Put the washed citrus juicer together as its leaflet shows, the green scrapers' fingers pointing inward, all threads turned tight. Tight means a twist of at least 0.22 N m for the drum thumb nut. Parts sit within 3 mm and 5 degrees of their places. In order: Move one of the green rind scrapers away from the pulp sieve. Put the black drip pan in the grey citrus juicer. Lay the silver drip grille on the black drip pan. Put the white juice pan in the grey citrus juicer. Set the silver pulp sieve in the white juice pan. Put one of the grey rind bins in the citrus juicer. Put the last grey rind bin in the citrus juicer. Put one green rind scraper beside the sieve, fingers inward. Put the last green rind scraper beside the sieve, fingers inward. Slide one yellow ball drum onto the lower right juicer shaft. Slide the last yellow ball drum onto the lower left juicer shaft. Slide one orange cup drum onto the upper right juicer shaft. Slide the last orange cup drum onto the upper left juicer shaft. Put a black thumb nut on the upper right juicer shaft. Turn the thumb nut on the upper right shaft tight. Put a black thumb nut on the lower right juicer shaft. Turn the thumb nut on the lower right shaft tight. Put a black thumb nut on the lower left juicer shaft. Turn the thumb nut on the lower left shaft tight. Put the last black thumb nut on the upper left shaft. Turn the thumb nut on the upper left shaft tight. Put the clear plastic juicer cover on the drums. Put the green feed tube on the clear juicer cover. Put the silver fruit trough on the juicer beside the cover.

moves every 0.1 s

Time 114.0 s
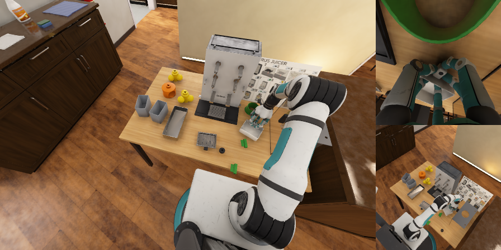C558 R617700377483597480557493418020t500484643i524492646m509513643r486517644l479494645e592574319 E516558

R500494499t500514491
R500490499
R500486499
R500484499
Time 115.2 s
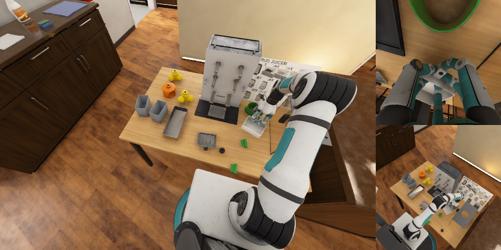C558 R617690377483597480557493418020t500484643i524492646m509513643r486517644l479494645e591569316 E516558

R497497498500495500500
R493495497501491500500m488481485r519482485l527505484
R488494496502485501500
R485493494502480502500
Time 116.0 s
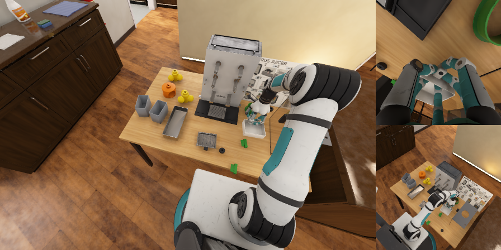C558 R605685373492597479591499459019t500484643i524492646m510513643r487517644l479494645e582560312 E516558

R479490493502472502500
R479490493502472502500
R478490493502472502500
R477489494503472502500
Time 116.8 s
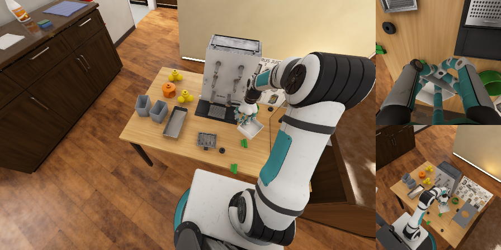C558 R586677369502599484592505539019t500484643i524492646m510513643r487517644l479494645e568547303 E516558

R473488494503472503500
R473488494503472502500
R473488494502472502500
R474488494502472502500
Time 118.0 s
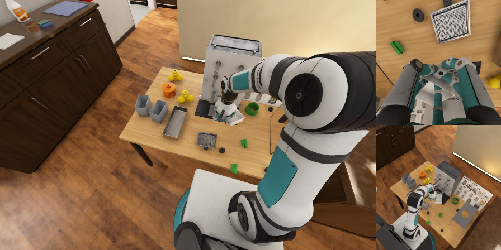C558 R554664365506600503483498598019t500484643i525492646m510513643r487517644l479494645e555536285 E516558

R489495503503472498500
R491496505503472497500
R493498506503473497500
R496498509503474497500
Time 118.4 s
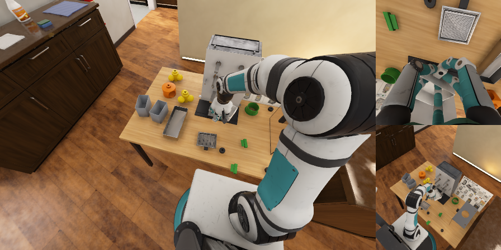C558 R549663368507599511439495579019t500484643i524492646m510513643r487517644l479494645e554536284 E516558

R499499513503477498500
R501500518503481498500t501514491r518485486l525501485
R505502524502488498500
R508503528501493499500
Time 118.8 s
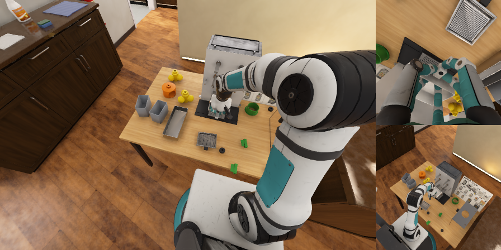C558 R549664377506599516419496558019t500484643i524492646m510513643r487517644l479494645e554538288 E516558

R509503528
R509502526501499500500t501514491i467512476m487481484r519485487
R507502520
R505501513
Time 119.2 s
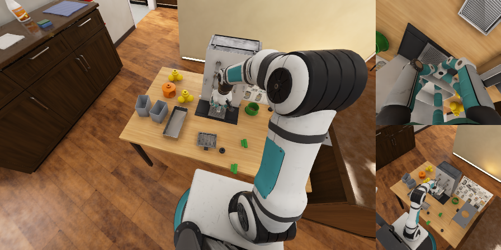C558 R552666388506599516417496555020t500484643i525492646m510513643r487517645l479494645e555542297 E516558

R503499506
hold
hold
hold
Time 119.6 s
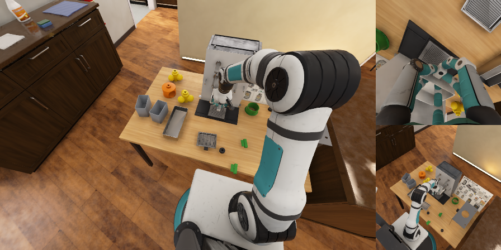C558 R553666390506598517417496555020t500484643i525492646m510513643r487517645l479494645e555543298 E516558

hold
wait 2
R501499502t501514491r519486487l525501486
R502499505501499500500
R504499507
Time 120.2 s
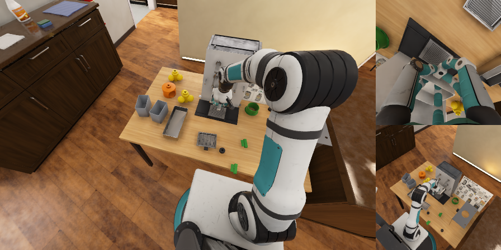C558 R553666392506598517416495555020t500484643i525492646m510513643r487517645l479494645e555544299 E516558

R504500509
R504501511
R504503510
R504504508501500500500
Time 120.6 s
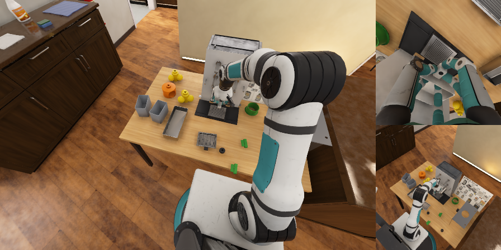C558 R555667397506598517416495554020t500484643i525492646m510513643r487517645l479494645e555546302 E516558

R503505504
R501505502
R501506500t501514492i466512475m488480484r519487488l524500487
R501505499
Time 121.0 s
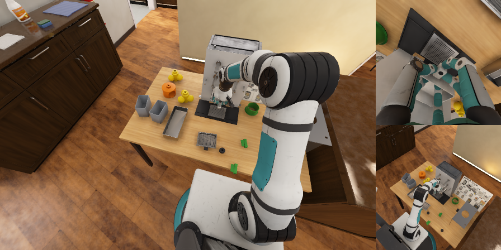C558 R555669398505598518416495554019t500484644i525492646m509512642r487517644l479493645e556548305 E516558

R501504499
R501504499
hold
Rt501513492m488481486r518488489
hold
Rt501510494i474509483m491485490r514491492l517502491
Rt500503498i490503496m497495497r505497498l506500498
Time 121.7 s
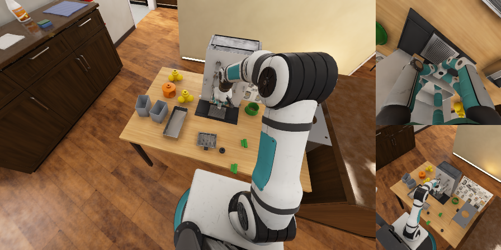C558 R555670398506598518416495554020t500484644i525492646m510513643r487517645l479493645e556548305 E516558

Rt500499500i500500501m500500499r500500501l500499500
Ri501500500m500500499r500501500
Rm500500499r500501500l499500500
Rt500499500i500500499m500501500r500501499l499499500
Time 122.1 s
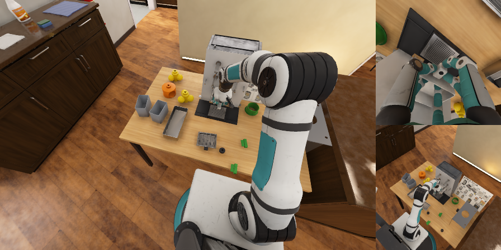C558 R555671398506598518416495554023t500482644i527491647m511514643r485518645l478493646e556548305 E516558

Rt500497500i502500499m501502500r499503500l497499500
Rt500490501i506498499m506508501r496508500l492497500
Rt500485502i510497500m510513503r492513501l488496501
Rt500487502r493510501l490497501
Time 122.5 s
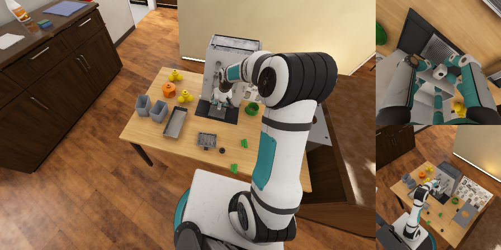C558 R555671398506598518416495554045t500470645i534489646m517523645r480527645l469490646e556548305 E516558

Rt500492501i504499500m506508502r496505501l495498500
R500499499t500496501i499500500r500501501l498499500
hold
hold
hold
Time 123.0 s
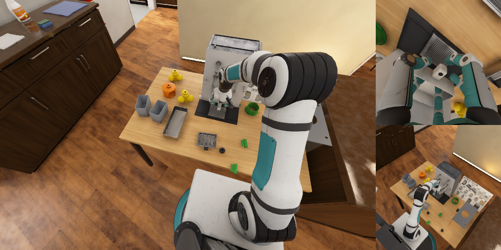C558 R555671398506598518416495554055t500464647i534489646m521528646r479530647l466489646e556548305 E516558

R501495499t500503500i498501501m498498501r502497500l502501501
R501492498t500503499i497501499m498498499r502497499l502501499
R500488497t500509497i489504496m493491496r507490496l511504496
R499485494t500501500i498501500m499499500r500499500l502501500
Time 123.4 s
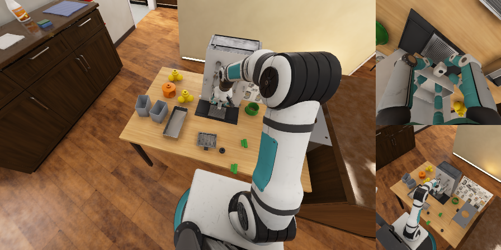C558 R555668398506598518416495554047t500468646i531490645m518525645r482526646l469490645e556547303 E516558

R497483487t500503499i495502499m497496499r503496499l505502499
R494484479t500496501i504499502m503504502r497504502l496499502
R490489468498500500500t500497501
R487495458497499500500
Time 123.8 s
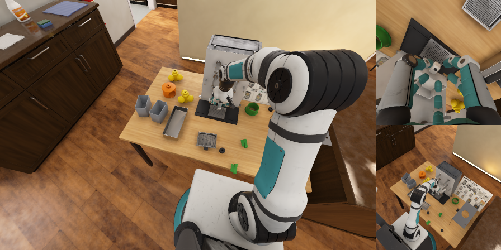C558 R552662389506598517416496554047t500468646i530490646m518525646r481526646l470491646e555541295 E516558

R485504453495498501500t500499501
R484513450493498502500
R482522450492498502500
R482528451491497503500
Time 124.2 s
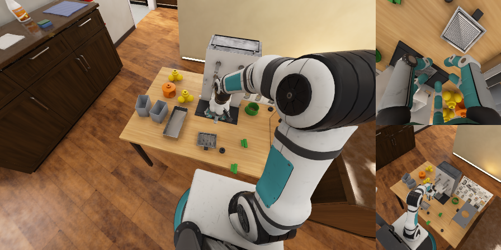C558 R545668367504600508415499552050t500467647i531490646m519527646r480527647l469490646e553537287 E516558

R482531452490497503500
R482532453490497503500
R484529457491497503500
R487525462493498502500
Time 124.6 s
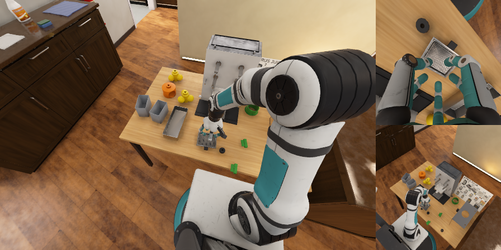C558 R537682347500600494412502548050t500467647i531490646m519527646r480527647l469490646e550538289 E516558

R490519470495499501500
R493512479496499501500
R497505489
R500501496
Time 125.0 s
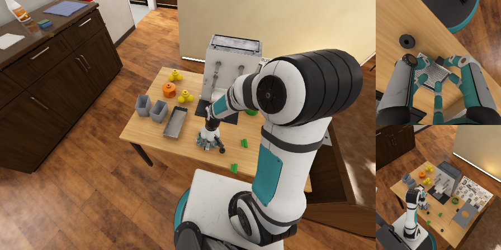C558 R533688337499599488412504547050t500467647i531490646m519527646r480527647l469490646e548540291 E516558

hold
hold
hold
R500504499500499501500
R500509498
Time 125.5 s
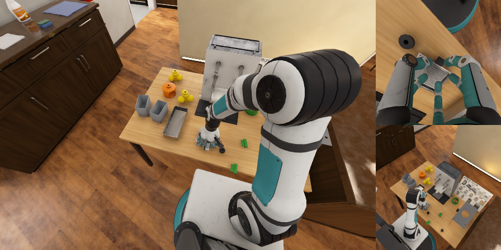C558 R533689337498599488411504546050t500467647i531490646m519527646r480527647l469490646e548540292 E516558

R500514497
R500518497
R500519497
R500516497
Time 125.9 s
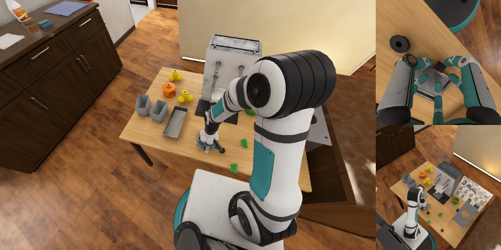C558 R533697336498599488411504546050t500467647i531490646m519527646r480527647l469490646e546544298 E516558

R500511497
R501507498500500501500
R501503498
Rr500500501
